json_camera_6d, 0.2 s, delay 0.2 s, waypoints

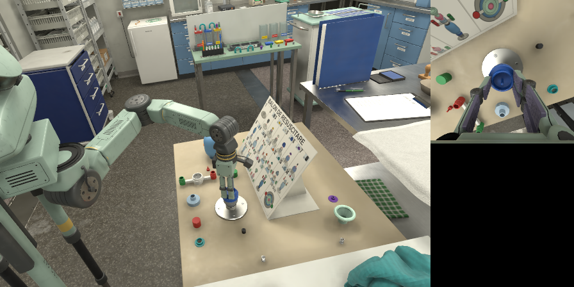R 50 160 945, 10 82 57, -27 57 -78, 42. Base. Camera 767, -10 -82 -57
{"arm": {"position": [0.050, 0.160, 0.945], "rotation": [0.958, 0.079, -0.276, -0.270, 0.571, -0.775], "gripper": 0.042}, "base": [0.000, 0.000, 0.000]}

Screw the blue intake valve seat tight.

{"arm": {"position": [0.051, 0.160, 0.946], "rotation": [0.331, 0.510, -0.794, -0.939, 0.265, -0.222], "gripper": 0.034}, "base": [0.000, 0.000, 0.000]}
